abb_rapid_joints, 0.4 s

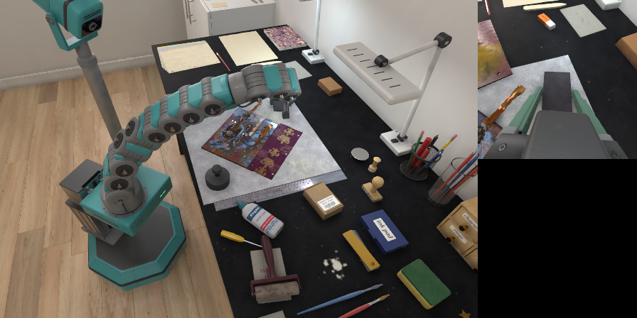R joints -45 15 9 6 25 33 -73, 508 503 777, -22 57 -79, 93 36 0, 61. Torso joints 210. Camera 772 -427 1513, -29 60 -75, 90 44 1
MoveAbsJ [-45.2,14.5,8.8,6.4,25.1,33.5,-72.7], vmax, fine, tool0;
g_MoveTo 60.8;
Set_torso [210.3];

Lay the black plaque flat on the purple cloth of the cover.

MoveAbsJ [-45.2,14.4,8.8,6.3,25.2,33.6,-72.3], vmax, fine, tool0;
g_MoveTo 49.6;
